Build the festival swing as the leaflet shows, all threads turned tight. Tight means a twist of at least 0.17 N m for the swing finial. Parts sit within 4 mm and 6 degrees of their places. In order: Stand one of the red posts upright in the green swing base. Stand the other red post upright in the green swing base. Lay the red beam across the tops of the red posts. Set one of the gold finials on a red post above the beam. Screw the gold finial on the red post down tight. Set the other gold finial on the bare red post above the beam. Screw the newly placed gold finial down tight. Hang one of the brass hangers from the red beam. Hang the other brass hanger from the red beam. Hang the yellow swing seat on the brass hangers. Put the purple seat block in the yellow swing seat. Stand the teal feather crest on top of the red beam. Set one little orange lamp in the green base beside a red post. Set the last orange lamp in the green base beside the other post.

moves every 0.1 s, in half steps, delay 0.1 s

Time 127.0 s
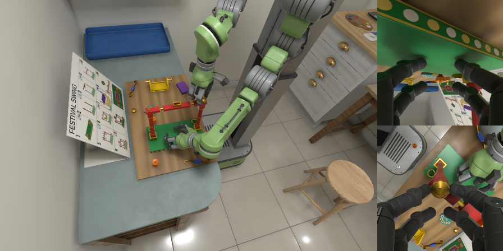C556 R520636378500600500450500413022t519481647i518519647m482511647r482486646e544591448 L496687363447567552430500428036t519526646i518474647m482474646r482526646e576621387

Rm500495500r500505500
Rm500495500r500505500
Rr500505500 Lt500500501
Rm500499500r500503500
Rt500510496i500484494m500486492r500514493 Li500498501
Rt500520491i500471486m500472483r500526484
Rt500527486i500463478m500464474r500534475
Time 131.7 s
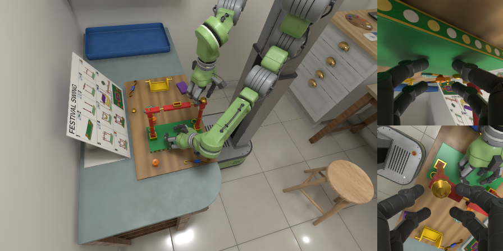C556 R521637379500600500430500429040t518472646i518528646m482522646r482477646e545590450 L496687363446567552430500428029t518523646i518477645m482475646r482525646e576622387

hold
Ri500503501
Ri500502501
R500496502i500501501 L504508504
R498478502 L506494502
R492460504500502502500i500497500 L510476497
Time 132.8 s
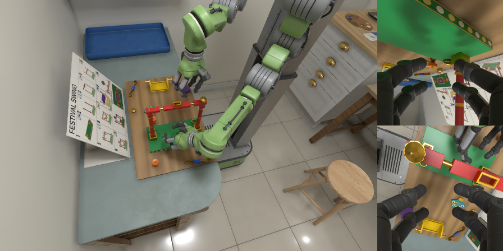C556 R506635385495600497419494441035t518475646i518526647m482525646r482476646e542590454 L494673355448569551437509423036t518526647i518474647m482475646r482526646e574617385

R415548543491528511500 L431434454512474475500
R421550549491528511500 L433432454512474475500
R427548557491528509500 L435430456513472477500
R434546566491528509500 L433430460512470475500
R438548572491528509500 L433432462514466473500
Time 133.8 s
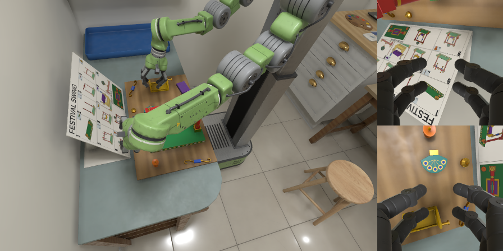C556 R468662419478597486403477491034t518475646i518525647m482525646r482476646e539608477 L457641335459582541516551415036t518526647i518474647m482474646r482526646e542590361

R465542582488524507500 L468490526516442465500e467486512
R472532566490518507500e507508518 L470494528514440465500e469490516
R481524547494512504500 L472498530512440465500e469490516
R490512525496508502500e502502506 L470496528512438467500e467488516
Re500498502 L470500528512438469500e467486516
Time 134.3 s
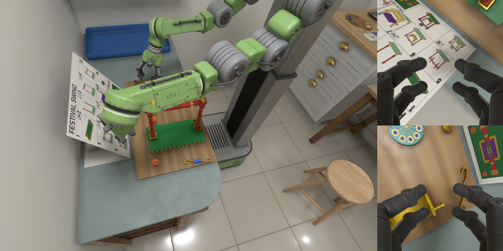C556 R459672436471594483404473510034t518475646i518525647m482525646r482475646e544612487 L447640341468589532573545448036t518526647i518474647m482474646r482526646e533585364

Re500540500 L470498528510438471500e465484516
Re500542500 L472498528508436471500e465482516
L472496528506436472500
L470496530506436474500
L472496530504434476500
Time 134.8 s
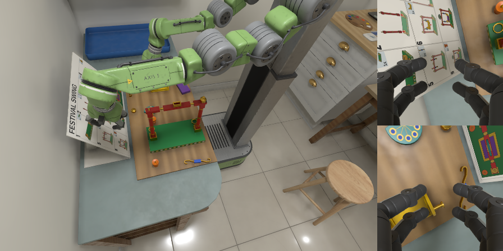C556 R459672436471594483405472511034t518475646i518525647m482525646r482475646e544611487 L439640348477594523597523504036t518526647i518474647m482474646r482526646e523580368

L472498532503434478500
L476504536501434478500
L483512543501432478500
L493524555499432482500
L506538568497434484500
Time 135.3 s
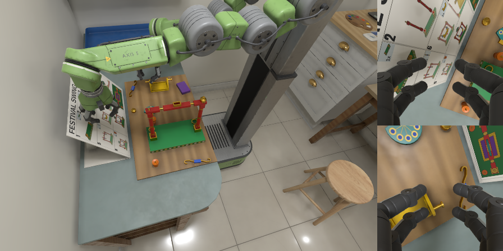C556 R459672436471594483405472511034t518475646i518525647m482525646r482475646e544611487 L432642358486598514578502563036t518526647i518474647m482474646r482526646e513568374

Re498544500 L519550577497440484500e511592551
Re498542500 L527556580497448488500e521614551
Re498542500 L535564582497454490500e525580549
Re498542500 L535562580497458492500
Re498544500 L537562578497460492500
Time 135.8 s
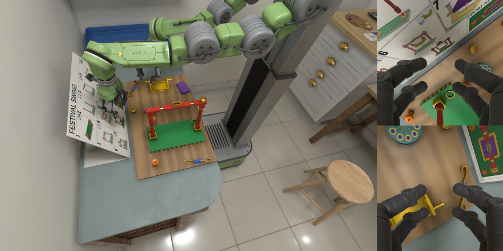C556 R459672436471594482405472511034t518475646i518525647m482525646r482475646e544611487 L437658378494600506537497593036t518526647i518474647m482474646r482526646e516586388

L537562578497462492500
L537562576496462492500
L534558570496464494500
L528544556496472496500
L521530541498480498500
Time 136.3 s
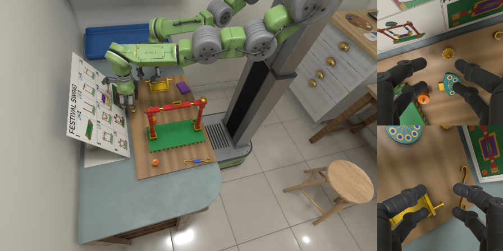C556 R459672436471594482405472511034t518475646i518525647m482525646r482475646e544611487 L446675398499600501503499600036t518526647i518474647m482474646r482526646e522595399

L511516521500490498500
L504504506
hold
hold
hold
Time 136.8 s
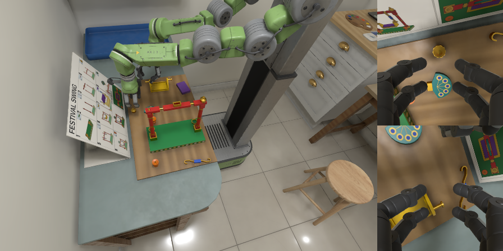C556 R459672436471594482405473511034t518475646i518525647m482525646r482475646e544611487 L447678402500600500496500600036t518526647i518474647m482474646r482526646e523597402

Re500542500
R506498502 L504498500
hold
R504498500 L504498498
hold
hold
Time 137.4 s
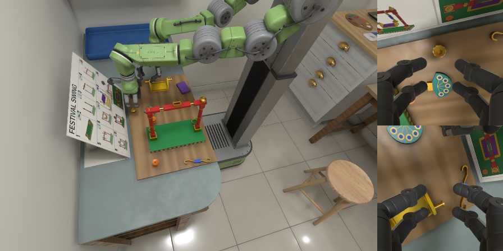C556 R460672437471594482405472511034t518475646i518525647m482525646r482475646e544611487 L448678402500600500496500600036t518526647i518474647m482474646r482526646e523597402

L504514502
L504534502
L504548500
L504552498
L504548498
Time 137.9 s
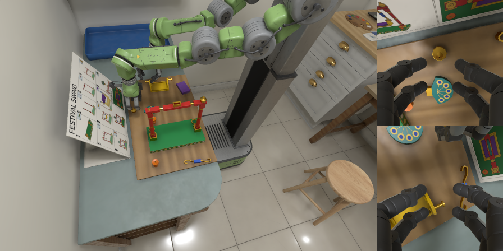C556 R460672436471594482405472511034t518475646i518525647m482525646r482475646e544611487 L448684402501600500496500600036t518526647i518474647m482474646r482526646e521598402

L502540500
R502498500 L502530500
L504520500e492504501
L504510500e498506500
hold
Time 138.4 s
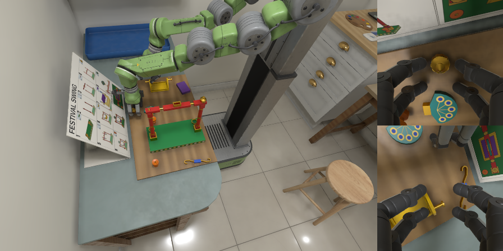C556 R459672436471594482405472511034t518475646i518525647m482525646r482475646e544612487 L448695402501600500496500600036t518526647i518474647m482474646r482526646e518599402

Li500499500
hold
Lt500497500i500502500m500502500r500498500
Lt500495500i500504500m500505500r500496500
hold
Lt500495500i500504500m500505500r500496500
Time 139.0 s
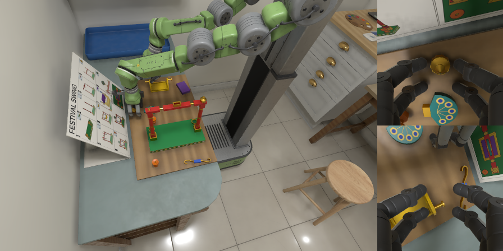C556 R460672436471594482405472511034t518475646i518525647m482525646r482475646e544612487 L448695402500600500496500600032t518524647i518475646m482476646r482525646e518599402

Lt500495500i500504500m500504500r500496500
Lt500495500i500504500m500504500r500496500
Lt500495500i500504500m500504500r500496500
Lt501500500i500499500m500504500r500496500
Lm500504500r500496500
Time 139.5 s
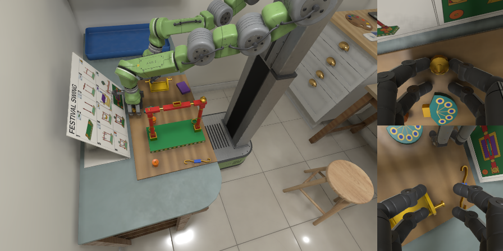C556 R460672436471594482405472511034t518475646i518525647m482525646r482475646e544612487 L448695402500600500496500600022t518518647i518480647m482482646r482519646e518599402

Lm500504500r500496500
Lm500504500r500496500
Lm500504500r500496500
Lm500505500r500496500
Lm500505500r500496500
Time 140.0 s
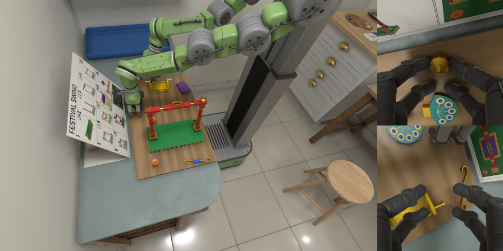C556 R460672436471594482405472511034t518475646i518525647m482525646r482475646e544612487 L448695402500600500496500600023t519518647i518479646m482488646r482513646e518600402

Lm500505500r500495500
Lm500505500r500495500
Lr500495500
Lt500497499i500503499m500503498r500497498
Lt500491497i500511497m500511495r500490495
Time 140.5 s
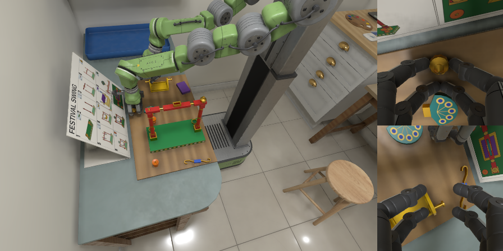C556 R460672436471594482405472511034t518475646i518525647m482525646r482475646e544612487 L448695402500600500496500600024t519519647i518479646m482494647r482508647e518599402

Lt499487495i500519494m500517491r500483491
Lt500486495i500520493m500519490r500481491
hold
Lt500487495r500482491
hold
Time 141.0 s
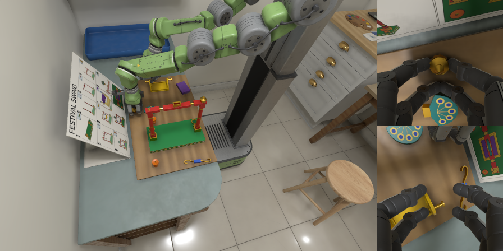C556 R460672436471594482405472511034t518475646i518525647m482525646r482475646e544612487 L448695402500600500496500600018t519516646i518482646m482495646r482506646e518600402

hold
L504478500
L504454500e520504499
L506426498
L510406493
L517398481
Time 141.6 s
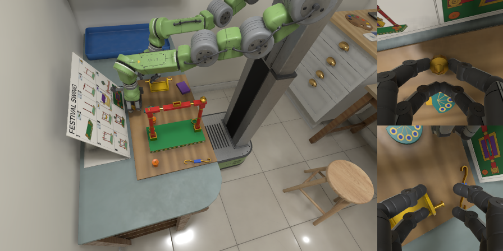C556 R459672436471594482404473511034t518475646i518525647m482525646r482475646e544611487 L448686402500600500496500600018t519516646i518482646m482495646r482506646e522600402

L524396470
L530398464
L530400460
L530400460e517474483
Re498500498 L530400460e517468483
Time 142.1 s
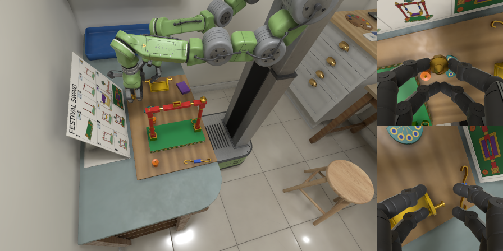C556 R460672436471594482404473511034t518475646i518525647m482525646r482475646e544612487 L454659394499600500496500600018t519516646i518482646m482495646r482506646e532595399

L535404454
L541412447
L548424437
L554436428
L559456422
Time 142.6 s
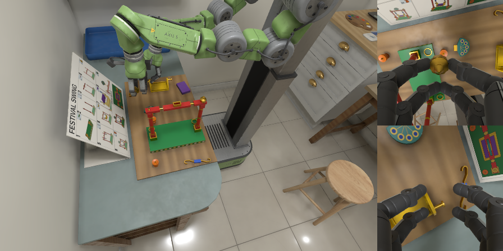C556 R460672436471594482404473511034t518475646i518525647m482525646r482475646e544612487 L464635381499600500496500600018t519516646i518482646m482495646r482506646e540587394

L559472422e530500472
L550486435e523510477
Re498496498 L535494454e513510483
L518498475
hold
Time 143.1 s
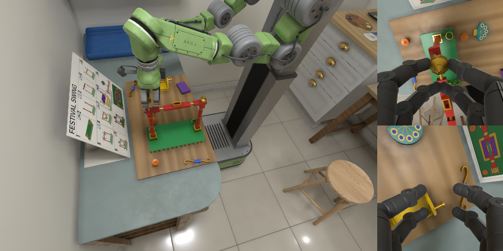C556 R460671436471594482405472511034t518475646i518525647m482525646r482475646e544612487 L478628363500600500496500600018t519516646i518482646m482495646r482506646e548586388

hold
hold
L504498502
hold
L502508502
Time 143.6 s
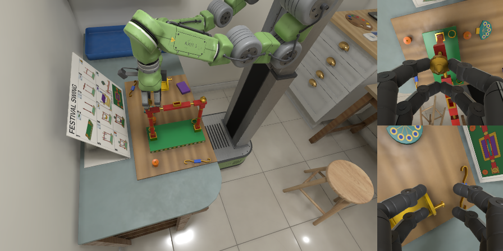C556 R459672436471594482405473511034t518475646i518525647m482525646r482475646e544612487 L478628362500600500496500600018t519516646i518482646m482495646r482506646e548587387

L498526506
L498534506
L500528504
L502518502
L502514502
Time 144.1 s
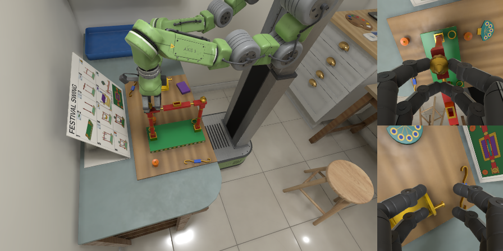C556 R460672436471594482405472511034t518475646i518525647m482525646r482475646e544612487 L478634362500600500496500600018t519516646i518482646m482495646r482506646e548590388

L502508502
L502502502
hold
hold
L502502498500526500500
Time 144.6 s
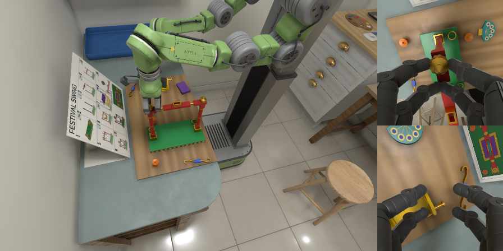C556 R460672436471594482405472511034t518475646i518525647m482525646r482475646e544612487 L478636362500600500496500600018t519516646i518482646m482495646r482506646e548592388

L502502494500556500500
L499502488500584500500
L497500486500604500500
L493500486500614500500e485506491
L491502489500616500500e483498491
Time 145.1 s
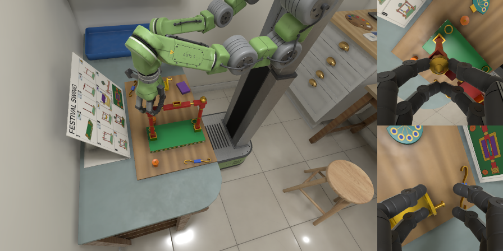C556 R460672436471594482405472511034t518475646i518525647m482525646r482475646e544612487 L477636360500600500561500579018t519516646i518482646m482495646r482506646e547594387

L487500491500614500500e483498491
Re498500500 L488500495500614498500i499519492e480500493
Re498496498 L486502499500616498500i499519492e480502495
Re498494498 L484502503500616500500i499519493e482504497
Re498496498 L486500507500614500500i499518493e486504499
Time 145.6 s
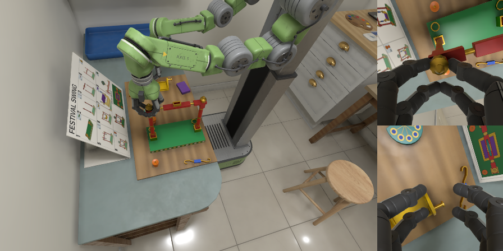C556 R460672436471594482405472511034t518475646i518525647m482525646r482475646e544611487 L473636358501600500599499483018t519516646i518482646m482495646r482506646e543594385

Re498496498 L489500509500614500500i499518493e488504501
Re498496498 L491500511500614502500i499518493e490504503
L491500515500614502500i499518493e492502504
L495500516498614500500i499518493e494502506
L499500518498616500500i499518493e501500508
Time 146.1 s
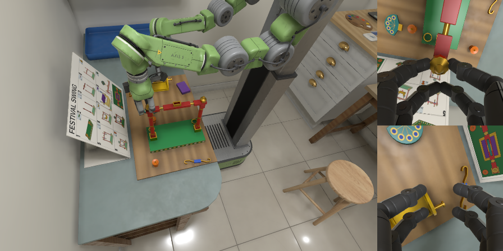C556 R460672436471594482405473511034t518475646i518525647m482525646r482475646e544610487 L469636360500600500532500405018t519516646i518482646m482495646r482506646e540594385

L503500518500616500500i499518493e503504508
L505500518500614500500i499518493e504506508
L509500517500614500500i499518493e506504508
L513502515500614500500i498518493e510502507
Re498510500 L515500511502614500500i498518493e512498505
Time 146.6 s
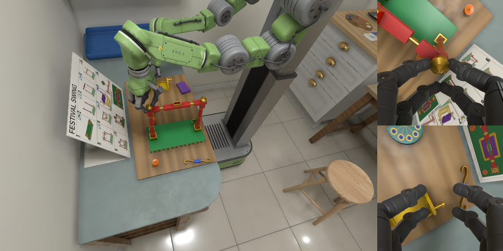C556 R460672436471594482405472511034t518475646i518525647m482525646r482475646e544610487 L470636365500600499432500427018t519516646i518482646m482495646r482506646e541595387

L517500509502614500500i498518493e516498503
L518500505500614500500i498518493e514506503
L518500503500610500500i498518493
L516502499500592500500i498518493
L512500497500568500500i498518493
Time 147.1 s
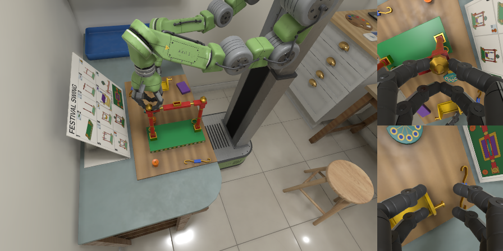C556 R460672436471594482405472511034t518475646i518525647m482525646r482475646e544611487 L474636366500600499403500523018t519516646i518482646m482495646r482506646e545596389

L508500499500538500500i498518493
Li498518493
L502500502502502498500i498518493
Li498518493
L502500500500500500500i498518493
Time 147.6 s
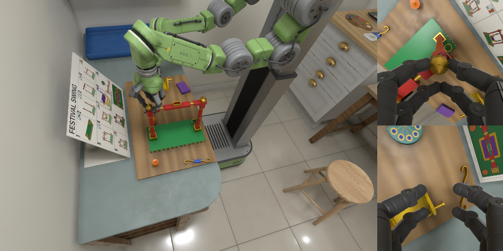C556 R460672436471594482405472511034t518475646i518525647m482525646r482475646e544611487 L475636366500600500411500546018t519516646i518482646m482495646r482506646e545598388

Li498518493
Li498518493
Lt500491496i499514495m500514493r500486493
Lt500497499i500505499m500505498r500495498
Lt500501500i500499500m500499500r500501500
Lt500501500i500499500m500499500r500501500
Lt500502500i500498500m500498500r500502500
L502500502t500502500i500498500m500498500r500502500
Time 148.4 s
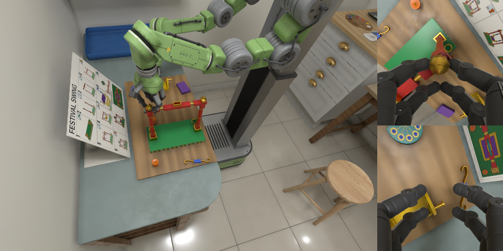C556 R460672436471594482405472511034t518475646i518525647m482525646r482475646e544611487 L475636366500600500411500546022t519518646i518480646m482493646r482508646e545598388

Lt500505500i500494500m500493500r500507500
Lt500507500i500493500m500485500r500514500
Lt500504500i500495500m500486500r500513500
Li500499500m500490500
Li500502500
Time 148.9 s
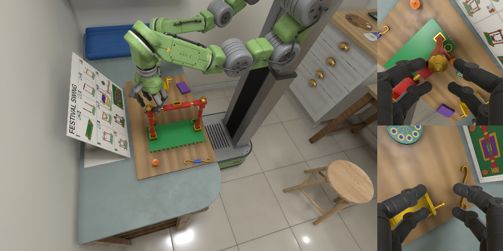C556 R460672436471594482405472511034t518475646i518525647m482525646r482475646e544611487 L475637366500600500411500546035t519524646i518473646m482480646r482521646e545598388

L502494500i500503500
L504488502500496500500r500501500
L500490504500474500500
L496496504500450500500
L490498503500422500500
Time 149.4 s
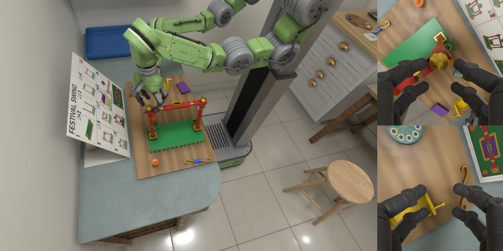C556 R460672436471594482405472511034t518475646i518525647m482525646r482475646e544611487 L475635366500600500406500533032t519524646i518476646m482477646r482523646e545597389

L486498501500402500500
L486500499500396500500
L486498497498394500500
L490498493498392500500
L491496491500392502500e492482495
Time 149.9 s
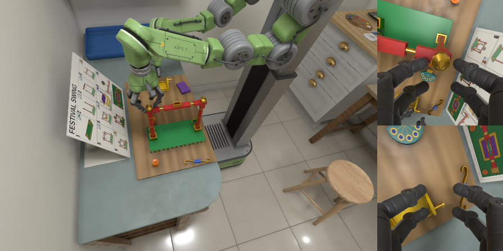C556 R459672436471594482405472511034t518475646i518525647m482525646r482475646e544611487 L471635366501600500417500444032t519524646i518476646m482477646r482524646e543590388

L493498488500394502500e490488493
Re498498498 L495498486500394500500e492480493
L499500486500394500500e492486493
Re498504498 L501500486498394500500e496492492
L505500486498392500500e497500492
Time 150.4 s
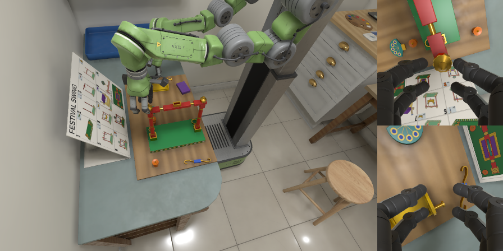C556 R460672436471594482405473511034t518475646i518525647m482525646r482475646e544611487 L469635362501600500504500400032t519524646i518476646m482477646r482524646e541585387

L507496486500392502500e497500492
L511498487500394502500e502502494
L515498489500394500500e504502496
L518498493500392500500e506500498
L516498495500392500500e508502499
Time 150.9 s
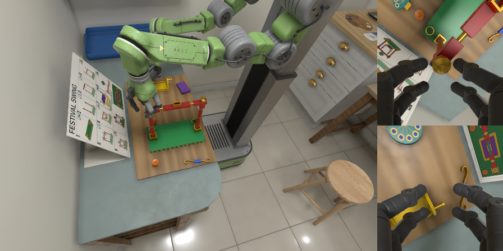C556 R460672436471594482405472511034t518475646i518525647m482525646r482475646e544612487 L471635358500600500587500451032t519524646i518476646m482477646r482524646e542586385

L518500499500392500500e508506499
L518500501500392500500e510508501
L518496505500394500500e512506503
L517498509500394500500e512506505
L515498511500392500500e512506505
